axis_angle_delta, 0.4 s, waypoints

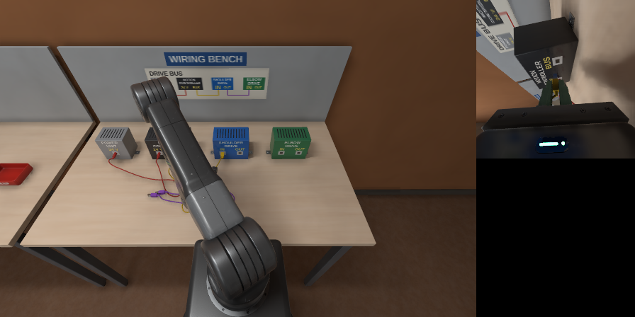R 538 256 66, 76 63 -15, -19 -1 -98, 12. Base. Head 0 48. Camera -89 1 777, 67 0 -74, 0 -100 0

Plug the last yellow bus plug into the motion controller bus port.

position: 0.2 0.1 -0.5; rotation: -0.94 -0.11 -0.32 0.2; gripper: 0.0
base: 0.0 0.0 0.0
